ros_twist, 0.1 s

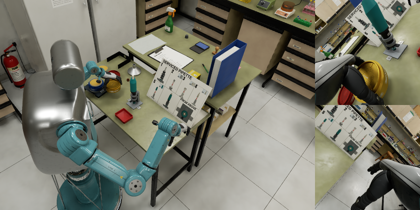R 550 -198 207, 0 0 -100, 92 39 0, 96, tips 15 -12 123, 21 106 124, 4 106 125. L 321 426 91, 3 1 -100, -98 -21 -4, 96, tips 16 11 123, 21 -111 121, 4 -109 125. Base. Camera 169 -858 1226, 25 65 -72, 95 -32 4

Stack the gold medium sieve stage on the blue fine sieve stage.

right_twist: {linear: {x: 0.000, y: 0.000, z: 0.000}, angular: {x: 0.00, y: 0.00, z: 0.00}}
right_gripper: {position: 0.096}
right_thumb: {thumb_x: 0.000, thumb_y: 0.000, thumb_z: 0.000}
right_index: {index_x: 0.000, index_y: 0.000, index_z: 0.000}
right_middle: {middle_x: 0.000, middle_y: 0.000, middle_z: 0.000}
left_twist: {linear: {x: -0.136, y: 0.156, z: 0.110}, angular: {x: 0.00, y: 0.00, z: 0.00}}
left_gripper: {position: 0.091}
left_thumb: {thumb_x: 0.000, thumb_y: 0.000, thumb_z: 0.000}
left_index: {index_x: 0.000, index_y: 0.000, index_z: 0.000}
left_middle: {middle_x: 0.000, middle_y: 0.000, middle_z: 0.000}
cmd_vel: {linear: {x: 0.000, y: 0.000}, angular: {z: 0.00}}
